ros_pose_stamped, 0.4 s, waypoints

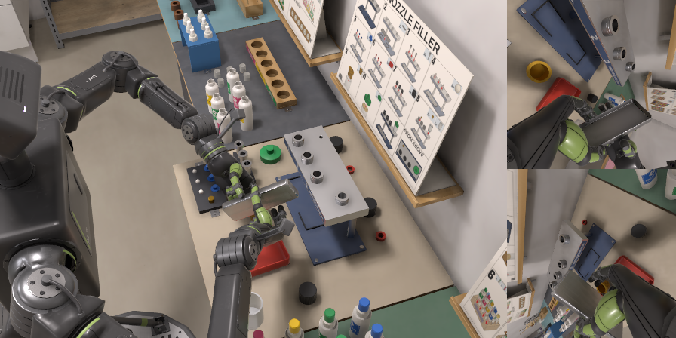R 473 -5 215, 22 97 -5, 49 -15 -86, 72, tips 15 3 125, 24 90 126, 6 90 126, -10 41 64, -22 39 58. L 440 24 195, 1 -100 9, -50 7 86, 51, tips 15 -12 124, 24 -78 125, 6 -78 125, -10 -42 56, -22 -42 51. Base. Camera 287 -735 1151, 15 66 -74, 96 -27 -5
right_pose: {position: {x: 0.4734, y: -0.0052, z: 0.2153}, orientation: {x: -0.714, y: -0.116, z: -0.257, w: 0.641}}
right_gripper: {position: 0.0723}
right_thumb: {thumb_x: 0.0149, thumb_y: 0.0032, thumb_z: 0.1245}
right_index: {index_x: 0.0240, index_y: 0.0905, index_z: 0.1259}
right_middle: {middle_x: 0.0059, middle_y: 0.0904, middle_z: 0.1256}
right_ring: {ring_x: -0.0099, ring_y: 0.0409, ring_z: 0.0643}
right_little: {little_x: -0.0218, little_y: 0.0394, little_z: 0.0575}
left_pose: {position: {x: 0.4404, y: 0.0237, z: 0.1953}, orientation: {x: 0.652, y: -0.170, z: 0.196, w: 0.712}}
left_gripper: {position: 0.0509}
left_thumb: {thumb_x: 0.0153, thumb_y: -0.0119, thumb_z: 0.1243}
left_index: {index_x: 0.0235, index_y: -0.0780, index_z: 0.1254}
left_middle: {middle_x: 0.0062, middle_y: -0.0777, middle_z: 0.1252}
left_ring: {ring_x: -0.0101, ring_y: -0.0422, ring_z: 0.0562}
left_little: {little_x: -0.0220, little_y: -0.0420, little_z: 0.0507}
base: {forward: 0.0000, left: 0.0000, turn_left: 0.000}

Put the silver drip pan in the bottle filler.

right_pose: {position: {x: 0.4677, y: -0.0277, z: 0.2162}, orientation: {x: -0.714, y: -0.116, z: -0.257, w: 0.641}}
right_gripper: {position: 0.0725}
right_thumb: {thumb_x: 0.0147, thumb_y: 0.0032, thumb_z: 0.1246}
right_index: {index_x: 0.0240, index_y: 0.0904, index_z: 0.1259}
right_middle: {middle_x: 0.0058, middle_y: 0.0906, middle_z: 0.1256}
right_ring: {ring_x: -0.0099, ring_y: 0.0399, ring_z: 0.0659}
right_little: {little_x: -0.0207, little_y: 0.0394, little_z: 0.0590}
left_pose: {position: {x: 0.4404, y: 0.0237, z: 0.1955}, orientation: {x: 0.652, y: -0.170, z: 0.196, w: 0.712}}
left_gripper: {position: 0.0362}
left_thumb: {thumb_x: 0.0162, thumb_y: -0.0291, thumb_z: 0.1222}
left_index: {index_x: 0.0227, index_y: -0.0687, index_z: 0.1243}
left_middle: {middle_x: 0.0060, middle_y: -0.0683, middle_z: 0.1232}
left_ring: {ring_x: -0.0106, ring_y: -0.0416, ring_z: 0.0569}
left_little: {little_x: -0.0216, little_y: -0.0421, little_z: 0.0505}
base: {forward: 0.0000, left: 0.0001, turn_left: 0.000}
